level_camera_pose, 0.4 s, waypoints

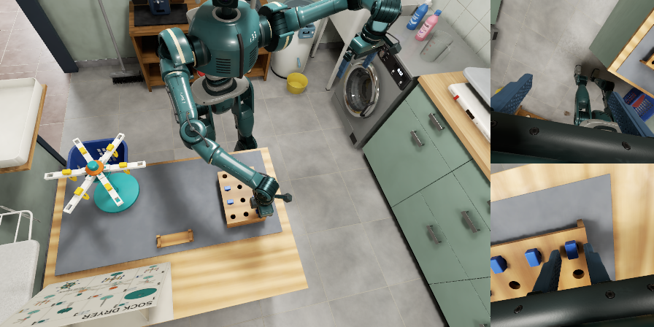R 128 974 339, 0 100 0, 23 0 -97, 34. L 426 608 735, 0 100 0, -87 0 -49, 110. Base. Camera 1070, 6 87 49, 100 -7 0
R532744335500600500523500403034 L606652434500600500413500451110 B500500500

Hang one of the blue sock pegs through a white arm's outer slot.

R532747335500600500523500403034
